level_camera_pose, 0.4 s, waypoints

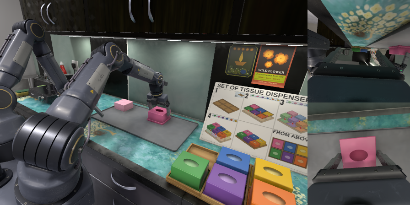R 46 404 904, 16 95 25, 85 0 -52, 110. L -299 392 759, 74 47 -48, 54 0 84, 110. Base. Camera 462, 1 36 93, 100 -3 0
R512601476516595525585500448110 L425598440574547452554500584110 B500500500

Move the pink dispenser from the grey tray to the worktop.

R512601476516595525585500448086
